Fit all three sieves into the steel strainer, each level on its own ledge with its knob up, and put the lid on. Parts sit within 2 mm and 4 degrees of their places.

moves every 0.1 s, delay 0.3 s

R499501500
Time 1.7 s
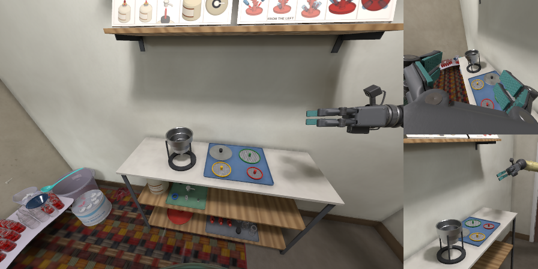C534 R591552349410522538544541580112e685564218

hold
R497499501501500501500
R494496503502501502500
R491494506503501504500
R488493509505502505500
R486492512506503506500
R485491514506505507500
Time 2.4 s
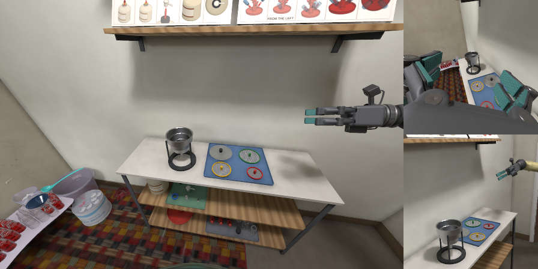C534 R590551350410519539543541580112e685564218

R485491517506507508500e499493509
R486493520506508508500e499492510
R486497523505510507500e499492512
R488502525503512506500e498492514
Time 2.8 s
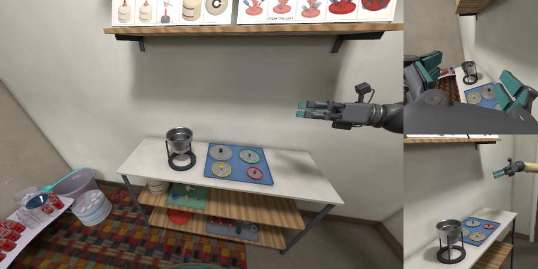C534 R583547356412505547545538581112e685561223

R490508526501514504500e498492514
R491515526499516501500e497493516
R492523526497516499500e497494518
R493532524495516497500e497493518
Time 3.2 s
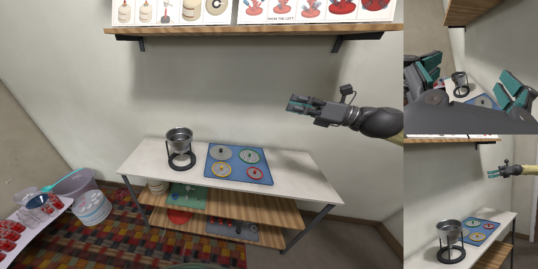C534 R579546366419496559553538576112e684558228

R494541521492515493500e497494518
R493554518487516489500e496494522
R493556511486513488500e496494520
R494556502485510486500e496493518
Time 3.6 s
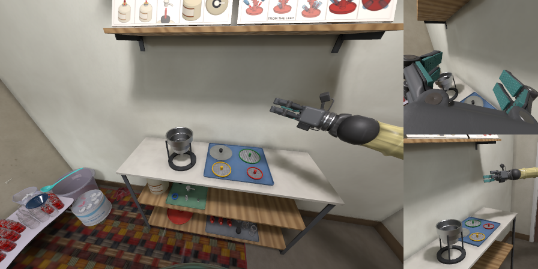C534 R576556376434501575569540560112e683555234

R495557495484507485500e495494518
R493558490483504484500e495495519
R494554485484502485500e495495517
R494549480484500486500e495495515
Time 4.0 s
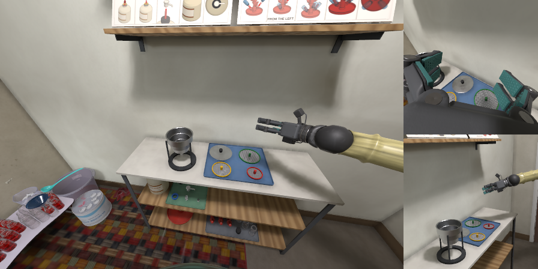C534 R573581380452530582586535538112e681553244

R495543478485498486500e496495513
R495537478486497488500e496497513
R495531480488497490500e497499512
R497524483490497492500e497498509
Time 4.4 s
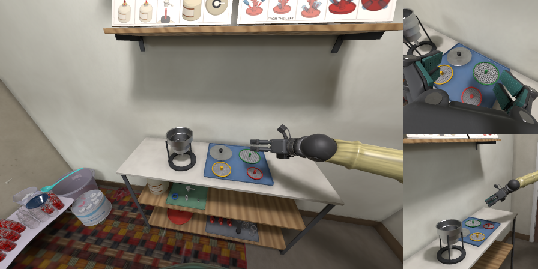C534 R571604373463558572593523529112e680552250

R498517487492498495500e498498506
R498510491495499497500
hold
hold
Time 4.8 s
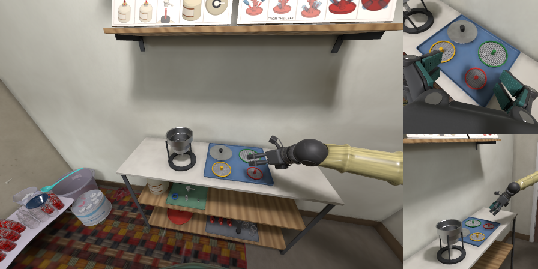C534 R570616364469574560594515530112e679551255

hold
R500502501499500499500
R501505502497501499500
R504510505494504498500
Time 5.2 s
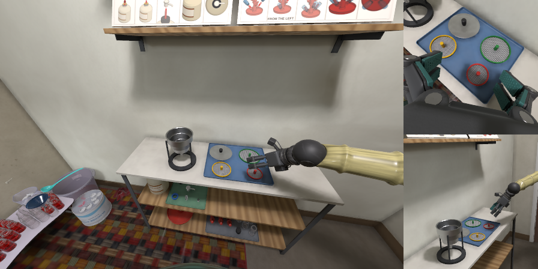C534 R570618363470576557594514530112e678551256

R506514509490506497500e493497520
R507518510487508497500e489495526
R507521510484510496500e486492531
R506520509482510494500e483492536
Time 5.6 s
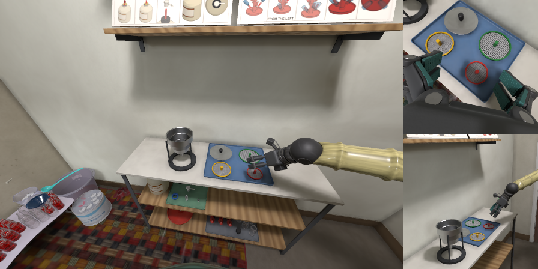C534 R571621364474581553596514526112e677549259

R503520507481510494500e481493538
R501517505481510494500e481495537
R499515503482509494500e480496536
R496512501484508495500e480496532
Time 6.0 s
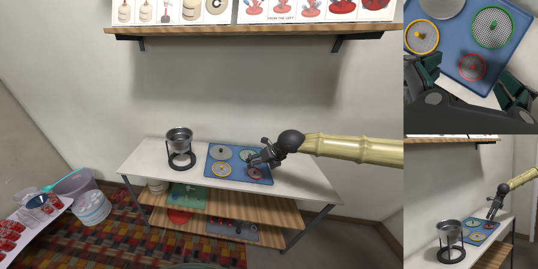C534 R574629368486593534599511508112e671547272

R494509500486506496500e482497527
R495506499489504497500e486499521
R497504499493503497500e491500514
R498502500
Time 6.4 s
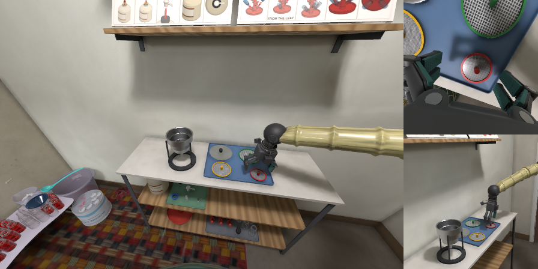C534 R573635369497600507600503492112e661545290

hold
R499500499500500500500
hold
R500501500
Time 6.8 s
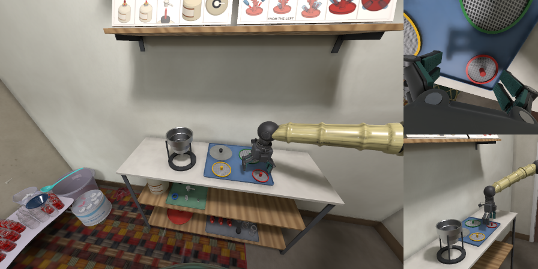C534 R573636369500600500599500489112e659545294

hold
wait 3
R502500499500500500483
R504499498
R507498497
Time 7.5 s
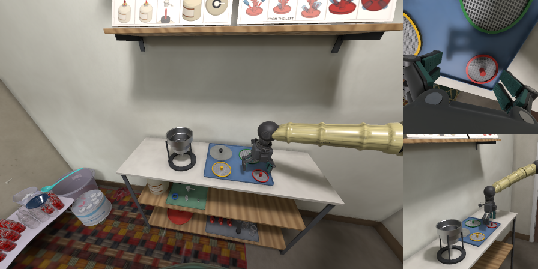C534 R573636369500600500599500489112e659545294

R509499497
R511503496
R511507496
R509509497
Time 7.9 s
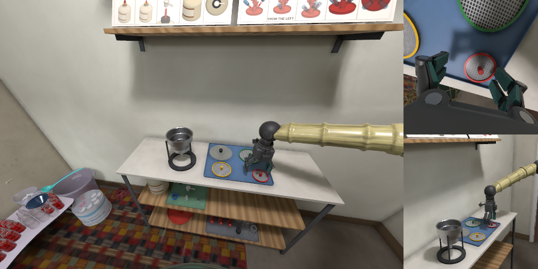C534 R575636369500600500599500489095e660545292

R507509497
R504508498
R502505499
hold
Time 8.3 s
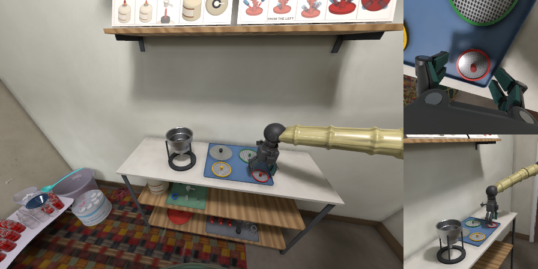C534 R579638367500600500599500489095e663547288

R500501500
hold
hold
R499504500500500500471
R499508500500500500460
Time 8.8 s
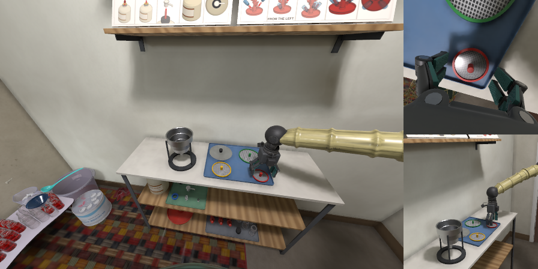C534 R581640367500600500599500489095e663548288

R499508500500500500460
R500506500500500500460
R500503500500500500479
R499502500500500500460
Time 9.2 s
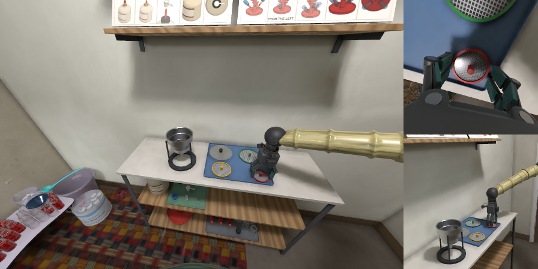C534 R580642367500600500599500489057e663549288

R498502500500500500464
hold
hold
R500500500
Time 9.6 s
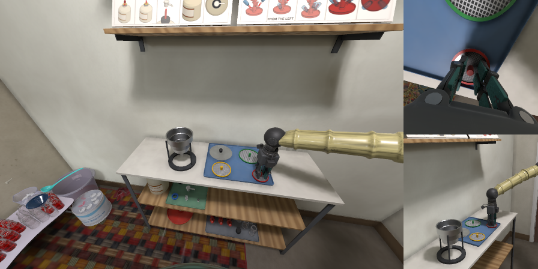C534 R580643367500600500599500489013e663549289

R500496500
R500490500
R498481500
R496473501
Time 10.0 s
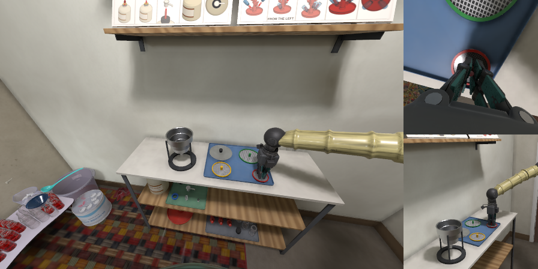C534 R580643367500600500599500489008e663549289

R489468503500498500500
R480466505500497500500e490487508
R470469508500496500500
R462473511500494500500
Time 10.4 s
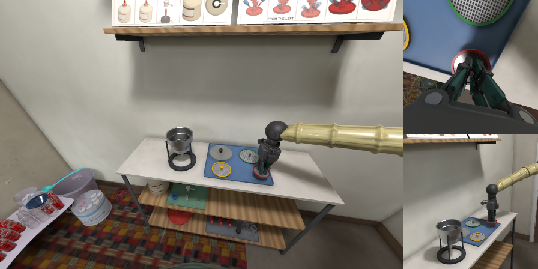C534 R579633367500600500599500490008e663545287

R457475512500493500500
R455475513500493500500
R455476513500494500500
R455476513500494501500
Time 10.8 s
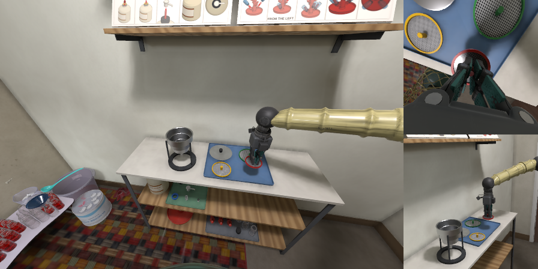C534 R565619371500600500600500497008e656538294

R455476512500493501500e469489524
R456476512500493500500e468490524
R456476512500493500500
R455476513500493501500
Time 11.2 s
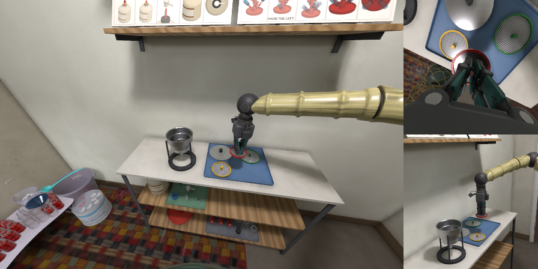C534 R545608377500600500600500507008e642530306

R455476513501493501500
R456477512501494500500
R455479512500493500500
R454483513500493500500
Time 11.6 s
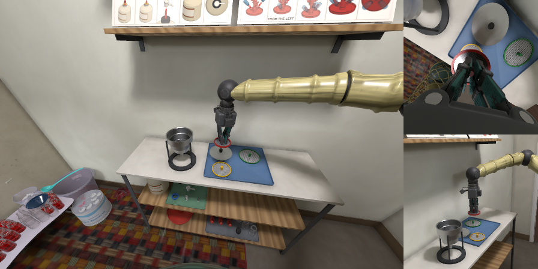C534 R526596383500600499598500518007e626525316

R452488514501493500500e459499520
R452493514501493501500
R451498514500494501500
R450501514500494500500
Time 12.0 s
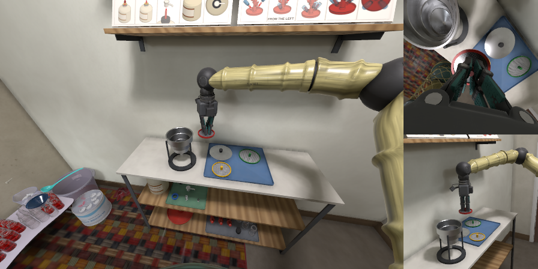C534 R506587389501600500596500528007e608520325

R453502513501494500500
R459503512501494501500
R470505508501496501500
R480507506501497500500
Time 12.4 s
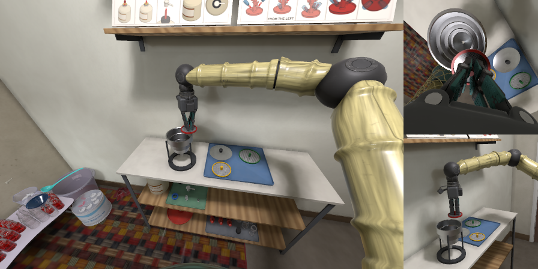C534 R484586395501600499593500538007e588522333

R490508503
R497508501
R501508499
R501507499
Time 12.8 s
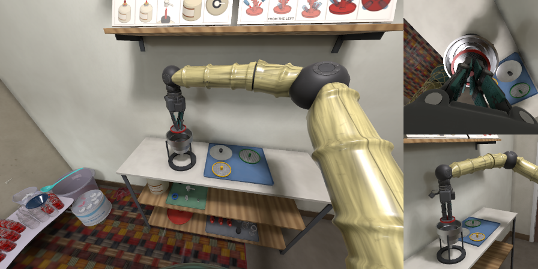C534 R472588399501600500590499543007e574524338

R500505500
R500504500
hold
R500501500
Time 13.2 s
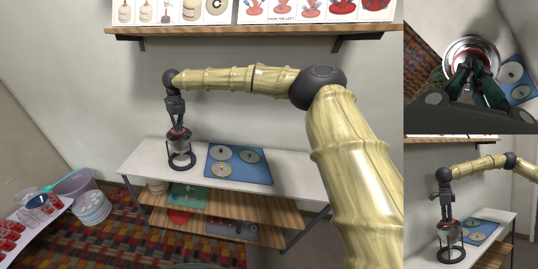C534 R471591399500600500590500543007e574526338

hold
hold
R502505499
R503511498
R504519497
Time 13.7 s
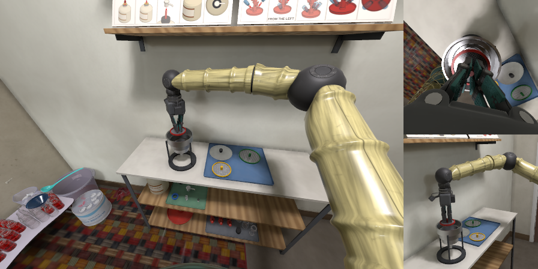C534 R471591399500600500590500543007e574526338

R504527497
R503530499
R501529500
R500523499
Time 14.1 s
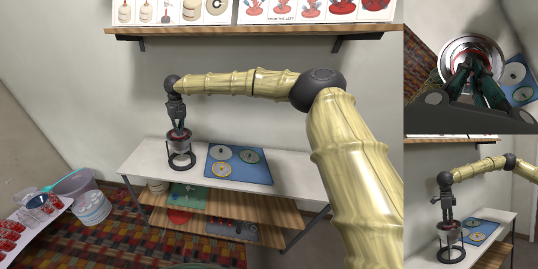C534 R473597398500600500590499543007e575528339

R500517499
R500513500
R500511500
R500511500
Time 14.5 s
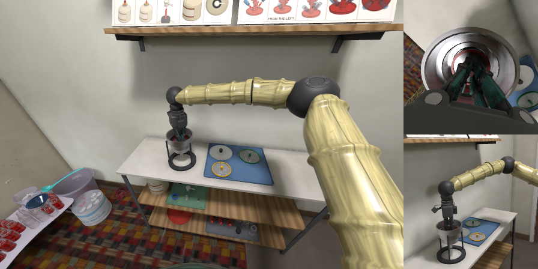C534 R473609398500600500590500543007e577533341

R500512499
R499513499
R499514500
R500511500
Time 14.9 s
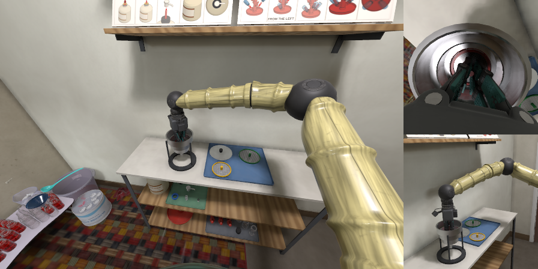C534 R473614398500600500590500543007e576535342

R501507500
hold
R500502500500500501520
hold
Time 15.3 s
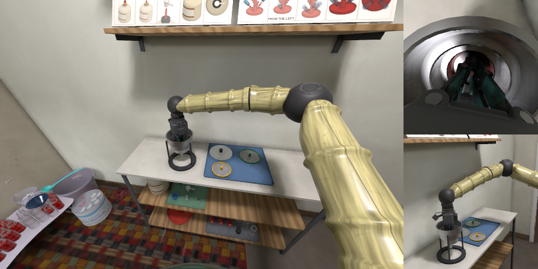C534 R473618398500600500590500543007e576537343

R500501500500500500500
hold
hold
hold
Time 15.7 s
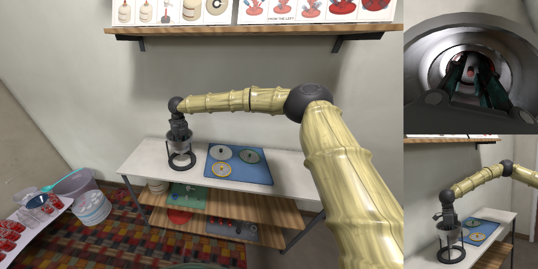C534 R473619398500600500590500543028e577538343

R500496500
R500488500
R500477500
R500468499
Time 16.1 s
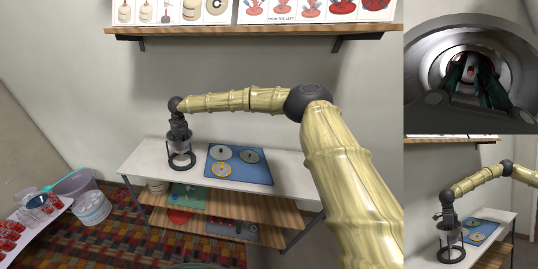C534 R473619398500600500590500543028e577538343

R500460499
R501455499500500500510
R507459498501501500500
R515466495502502501515
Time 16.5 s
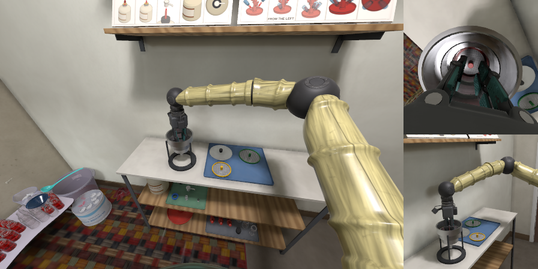C534 R473604398500600500590500543028e577531340

R526477491504503502500
R537486488506504502510e544488482
R544494485508505502500
R547501484509505502512
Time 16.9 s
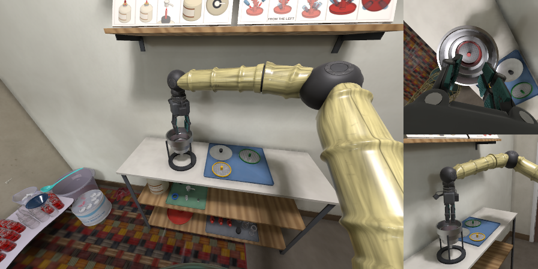C534 R480589396498600504591500541046e585522334

R544510484508505503500
R539519485508505503512
R534531487508505502500
R530539488508505502512e534512486
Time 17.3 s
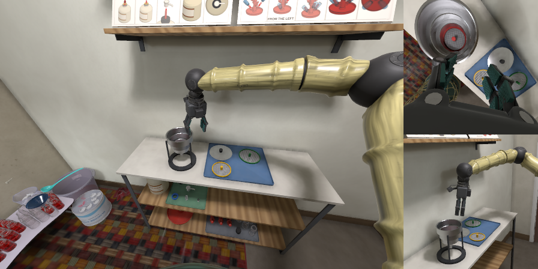C534 R497588390496599516594498535068e602519327

R527543489508505503500
R527545489508506503506
R527545489508506502500
R524543490508505502500e522519494
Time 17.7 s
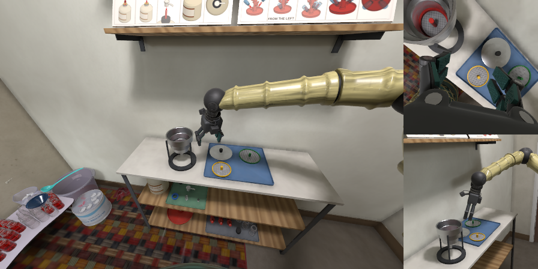C534 R512602384493595529596499527091e620521318

R521542493506503502500
R517540496504502501500
R512534499503502500500
R506528500
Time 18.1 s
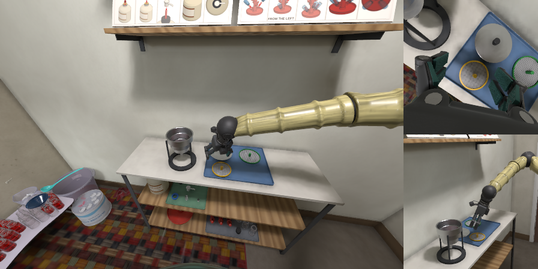C534 R523621379492591541598500519095e631528314

R504520501
R502512501
R501505500
R500502500
